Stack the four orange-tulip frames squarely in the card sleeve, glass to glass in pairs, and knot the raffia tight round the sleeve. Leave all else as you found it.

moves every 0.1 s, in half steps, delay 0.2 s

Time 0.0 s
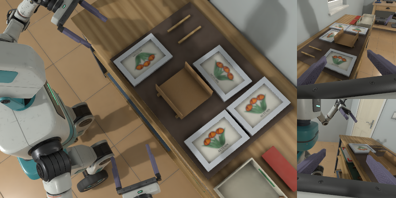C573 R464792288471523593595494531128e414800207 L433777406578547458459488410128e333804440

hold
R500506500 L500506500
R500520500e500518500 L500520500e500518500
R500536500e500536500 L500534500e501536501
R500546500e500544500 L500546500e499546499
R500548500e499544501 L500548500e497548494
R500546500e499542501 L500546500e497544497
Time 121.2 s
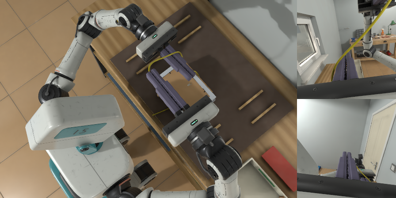C573 R489676318440499580580500560002e539747244 L519714330567509426426500433003e429762406

R476588473
R489594485
R494596492
R494596495
R506594505
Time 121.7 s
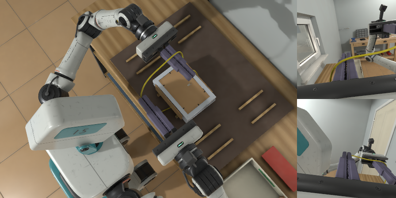C573 R482701310440500580580500560002e542766229 L519714330567509426426500433003e429762406

R519590517
R525588526
R530586530
R543574539
R553562548
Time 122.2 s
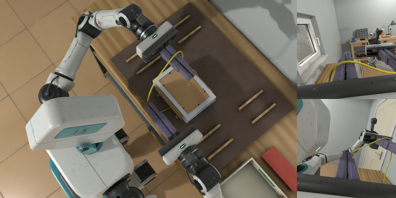C573 R486726314440500580580499560002e540787220 L519714330567509426426500433003e429762406

R559554554
R564544555
R570528557
R573510560
R571490559
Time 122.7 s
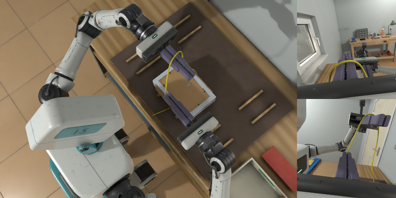C573 R502742328439500579579499561002e538800225 L519714330567509426426500433003e429762406

R569474554
R566458552
R560452546
R537468528
hold
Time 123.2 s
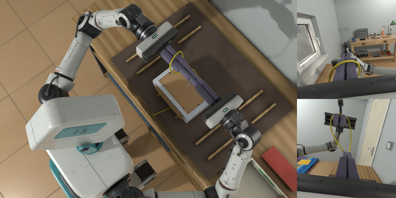C573 R521736343439500579579500561002e542794243 L519714330567509426426500433003e429762406

hold
hold
R515460508
R526422516
R518408510
